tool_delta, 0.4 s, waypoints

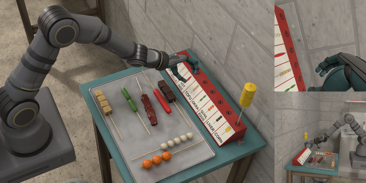R 178 958 878, 55 79 -26, 76 -35 55, 33, tips 13 18 104, 20 63 105, 5 63 105. Base. Camera 1099, 0 77 64, 100 0 0

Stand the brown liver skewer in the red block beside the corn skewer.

R588443513528484505502t500497500i500500500m500500500 B500500500
